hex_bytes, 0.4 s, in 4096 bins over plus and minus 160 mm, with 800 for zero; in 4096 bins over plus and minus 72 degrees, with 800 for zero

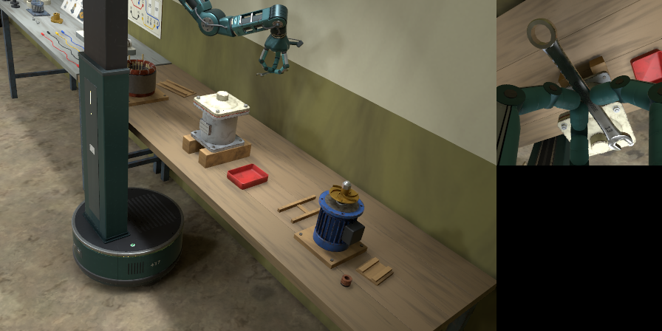R 184 649 1838, -1 100 -1, -29 -1 -96, 8, tips 0 -8 137, 18 10 137, -7 4 137. Base. Camera 986, 7 51 86, 99 -13 0

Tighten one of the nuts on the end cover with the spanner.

800800800800800800FFF8008008008008008008008008007EF800800
